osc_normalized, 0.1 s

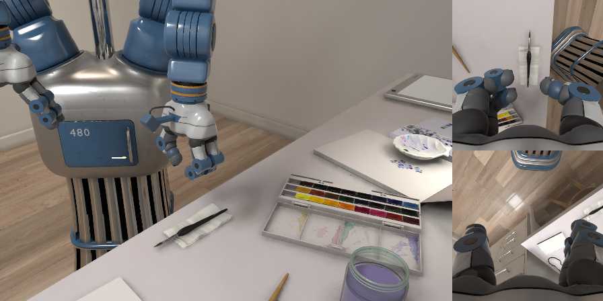R 435 -65 238, 0 0 -100, 0 100 0, 115, tips 0 -72 116, 15 70 117, -15 70 117. L 467 229 155, 7 -7 -100, -71 -70 0, 32, tips 0 28 108, 16 -27 109, -15 -27 109. Camera 1077 258 490, -89 6 -46, 6 100 0

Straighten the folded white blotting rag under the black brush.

done
